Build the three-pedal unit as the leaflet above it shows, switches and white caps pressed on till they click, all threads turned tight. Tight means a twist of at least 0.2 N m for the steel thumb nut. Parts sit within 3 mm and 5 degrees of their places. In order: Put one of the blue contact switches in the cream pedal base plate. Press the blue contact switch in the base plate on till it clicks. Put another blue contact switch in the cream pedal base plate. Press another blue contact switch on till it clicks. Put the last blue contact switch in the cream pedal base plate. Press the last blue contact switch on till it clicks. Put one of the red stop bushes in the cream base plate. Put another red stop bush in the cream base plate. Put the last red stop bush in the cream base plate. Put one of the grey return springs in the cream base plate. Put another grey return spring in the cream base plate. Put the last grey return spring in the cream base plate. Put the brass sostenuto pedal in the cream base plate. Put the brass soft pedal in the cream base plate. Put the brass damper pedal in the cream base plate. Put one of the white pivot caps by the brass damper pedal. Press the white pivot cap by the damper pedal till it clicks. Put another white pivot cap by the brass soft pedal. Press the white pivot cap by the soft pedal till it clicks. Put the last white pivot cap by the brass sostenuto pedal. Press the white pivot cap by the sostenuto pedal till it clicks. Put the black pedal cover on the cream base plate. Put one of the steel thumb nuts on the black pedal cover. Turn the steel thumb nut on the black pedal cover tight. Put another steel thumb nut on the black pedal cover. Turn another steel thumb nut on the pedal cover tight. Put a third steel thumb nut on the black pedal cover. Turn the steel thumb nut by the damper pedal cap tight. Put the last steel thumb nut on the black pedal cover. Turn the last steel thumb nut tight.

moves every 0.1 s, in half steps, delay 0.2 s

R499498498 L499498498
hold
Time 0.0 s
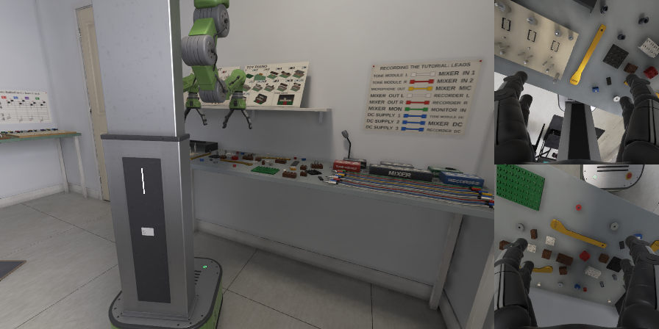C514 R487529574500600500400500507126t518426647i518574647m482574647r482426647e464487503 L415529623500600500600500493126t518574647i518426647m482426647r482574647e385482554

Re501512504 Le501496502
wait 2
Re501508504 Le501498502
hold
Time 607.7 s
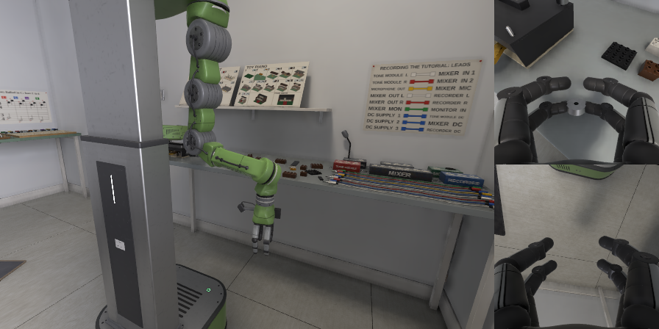C514 R517615421500600500523500597060t518462647i518538647m482538647r482462647e456535466 L427572590489554584599500513014t518515631i518485631m482482631r482517631e372523495

L501508494544500504500r500482491
L499510496534500504500
L499514496524500503500m500519490
L498516497514500503500r500481490
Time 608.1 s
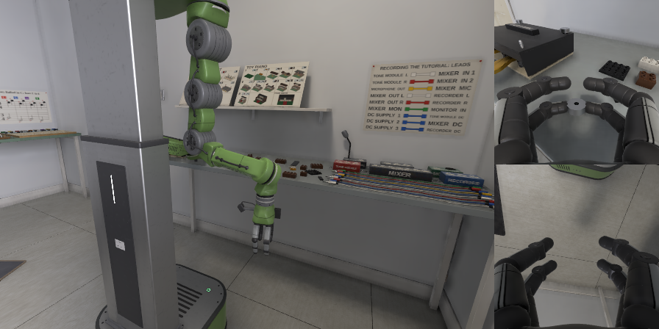C514 R517615421500600500523500597060t518462647i518538647m482538647r482462647e456535466 L427573589487522597599500513014t518515631i518485631m482483631r482518631e372528497

L499514498
L498512501
L500510500m500520490
Lt500506500i500494500m500514491r500486491
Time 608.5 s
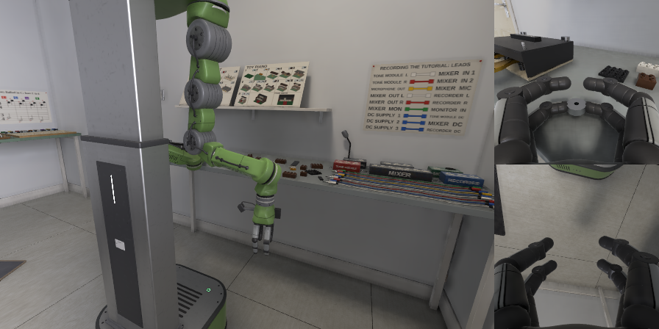C514 R517615421500600500523500597060t518462647i518538647m482538647r482462647e456535466 L427576588487510599599500513014t518515631i518485631m482483631r482518631e375530499

Lt500511500i500489500m500508493r500492492
L498500501m500506493r500494492
Lm500504494r500495493
Li500497500m500503495r500496495
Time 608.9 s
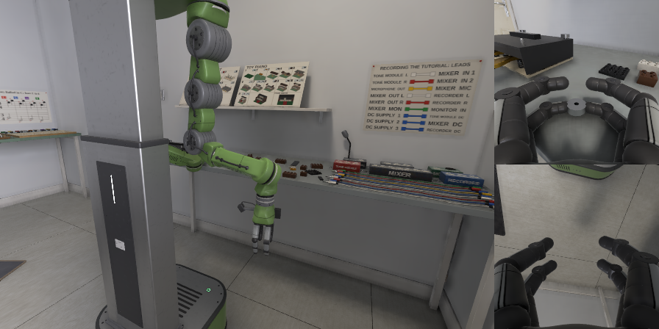C514 R517615421500600500523500597060t518462647i518538647m482538647r482462647e456535466 L428578588487510599599500513024t518521631i518481631m482483630r482518630e376530499

Lm500502497r500498498
Lm500501499r500499500
Lm500500501r500501501
Lm500499501r500502501
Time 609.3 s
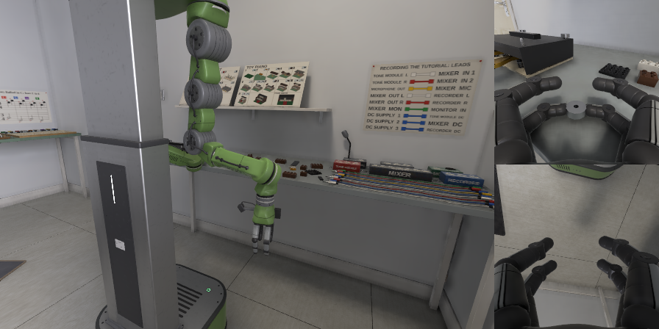C514 R517615421500600500523500597060t518462647i518538647m482538647r482462647e456535466 L428578588487511599599500513036t518526631i518474631m482481626r482518626e376530499

Lm500497502r500503502
Lm500496502r500503503
Lm500495503r500504503
Lm500496502r500504502
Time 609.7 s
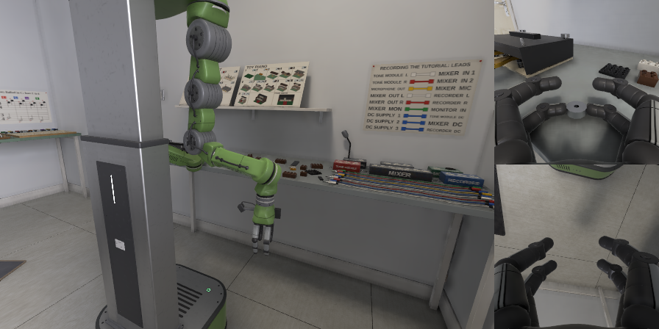C514 R517615421500600500523500597060t518462647i518538647m482538647r482462647e456535466 L428578588487511599599500513036t518526631i518474631m482480627r482521627e376530499

hold
Lm500498501r500502501
hold
hold
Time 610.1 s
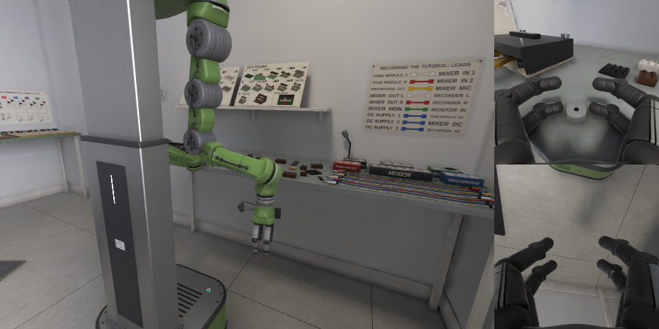C514 R517615421500600500523500597060t518462647i518538647m482538647r482462647e456535466 L428578588487511599599500513036t518526631i518474631m482474631r482525631e376530499

hold
L499496498
L499488498
L500476500497500499500
L498468501492500498500
L498468504481500496500
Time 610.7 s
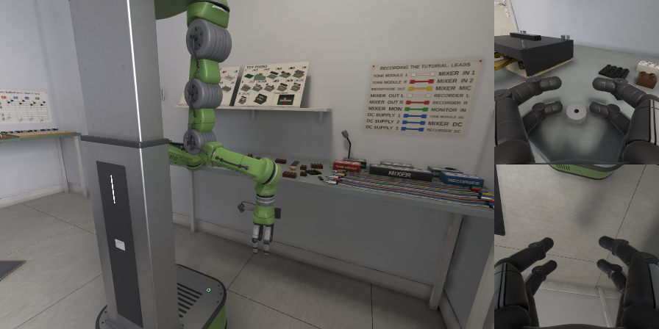C514 R517615421500600500523500597060t518462647i518538647m482538647r482462647e456535466 L427576588487511599599500513036t518526631i518474631m482474631r482526631e376530499

L496476505471500496500
L497480507461500495500
L497480507455500494500
L500480507454500493500
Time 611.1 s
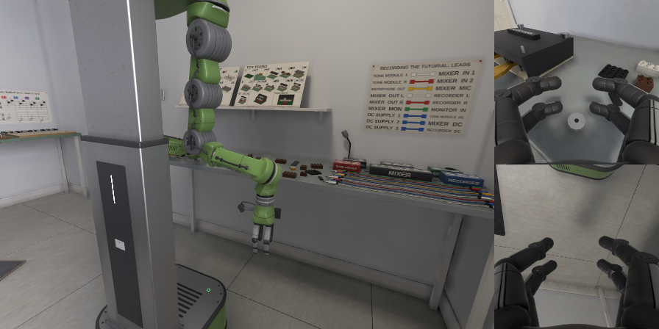C514 R517615421500600500523500597060t518462647i518538647m482538647r482462647e456535466 L427571589488524596599500513036t518526631i518474631m482474631r482526631e371527496

L500482507452500494500
L499484506454500493500
L499486503459500494500
L499488503471500496500
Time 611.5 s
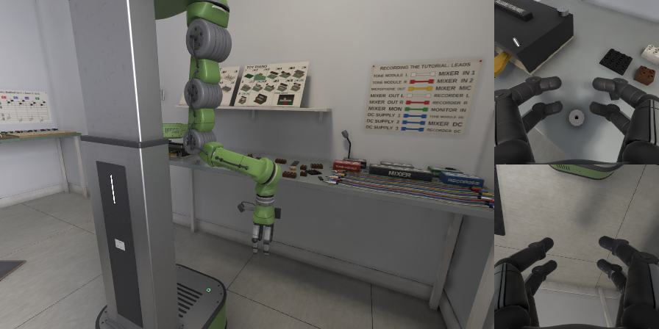C514 R517615421500600500523500597060t518462647i518538647m482538647r482462647e456535466 L427568590490559580599501512036t518526631i518474631m482474631r482526631e371522495

L499492503481500496500
L498496501489500498500
L500498500
hold
